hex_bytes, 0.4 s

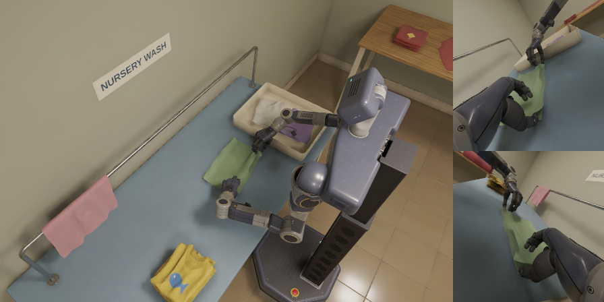R 212 1385 1082, -31 90 -30, -78 -43 -47, 39, tips 15 20 125, 24 74 125, 7 74 125, -10 41 66, -22 39 60. L 82 1384 838, 17 90 40, -16 42 -89, 40, tips 15 -19 124, 24 -74 125, 7 -74 125, -10 -40 66, -22 -40 59. Base. Camera 2218, 2 79 61, 100 -3 0

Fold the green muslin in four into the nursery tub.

8077E878E80080080097980080080080080080080080080080080080080080080080084C79B800800800968800800800800800800800800800800800800800800800800800800
